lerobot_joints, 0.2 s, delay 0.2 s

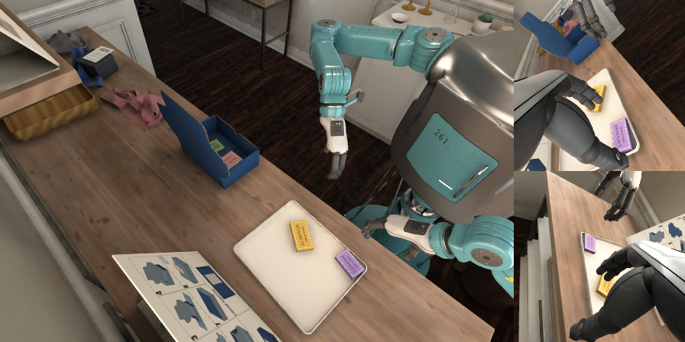R joints 82 59 -74 126 85 -60 -3, 417 -141 955, 0 -1 -100, 37 93 -1, 80, tips 15 -1 125, 21 94 126, 4 94 125. L joints 59 45 -46 124 73 -78 0, 430 122 950, -1 0 -100, -44 90 0, 79, tips 15 0 124, 22 -94 126, 4 -94 126. Torso joints 269. Base. Camera 840 221 1575, -28 -54 -80, -90 43 3
{"right_j1.pos": 82.0, "right_j2.pos": 58.7, "right_j3.pos": -73.6, "right_j4.pos": 126.0, "right_j5.pos": 85.4, "right_j6.pos": -59.9, "right_j7.pos": -2.8, "right_grip.pos": 83, "right_thumb_x.pos": 15.4, "right_thumb_y.pos": -0.6, "right_thumb_z.pos": 124.7, "right_index_x.pos": 21.3, "right_index_y.pos": 93.7, "right_index_z.pos": 125.7, "right_middle_x.pos": 3.9, "right_middle_y.pos": 94.3, "right_middle_z.pos": 125.4, "left_j1.pos": 58.9, "left_j2.pos": 45.4, "left_j3.pos": -46.0, "left_j4.pos": 124.1, "left_j5.pos": 73.3, "left_j6.pos": -77.9, "left_j7.pos": 0.2, "left_grip.pos": 83, "left_thumb_x.pos": 14.9, "left_thumb_y.pos": 0.4, "left_thumb_z.pos": 124.5, "left_index_x.pos": 21.5, "left_index_y.pos": -93.9, "left_index_z.pos": 125.7, "left_middle_x.pos": 4.4, "left_middle_y.pos": -93.8, "left_middle_z.pos": 125.5, "t1.pos": 268.6, "forward.pos": 0.0, "left.pos": 0.0, "turn_left.pos": 0.0}

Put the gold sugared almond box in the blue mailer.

{"right_j1.pos": 79.9, "right_j2.pos": 67.3, "right_j3.pos": -71.7, "right_j4.pos": 127.7, "right_j5.pos": 90.4, "right_j6.pos": -58.2, "right_j7.pos": -10.2, "right_grip.pos": 83, "right_thumb_x.pos": 15.5, "right_thumb_y.pos": -0.2, "right_thumb_z.pos": 124.7, "right_index_x.pos": 21.2, "right_index_y.pos": 93.9, "right_index_z.pos": 125.6, "right_middle_x.pos": 4.0, "right_middle_y.pos": 93.8, "right_middle_z.pos": 125.4, "left_j1.pos": 60.8, "left_j2.pos": 34.1, "left_j3.pos": -51.8, "left_j4.pos": 117.7, "left_j5.pos": 55.2, "left_j6.pos": -80.3, "left_j7.pos": 18.2, "left_grip.pos": 83, "left_thumb_x.pos": 14.9, "left_thumb_y.pos": 0.4, "left_thumb_z.pos": 124.5, "left_index_x.pos": 21.5, "left_index_y.pos": -94.1, "left_index_z.pos": 125.7, "left_middle_x.pos": 4.4, "left_middle_y.pos": -94.1, "left_middle_z.pos": 125.5, "t1.pos": 268.6, "forward.pos": 0.0, "left.pos": 0.0, "turn_left.pos": 0.0}
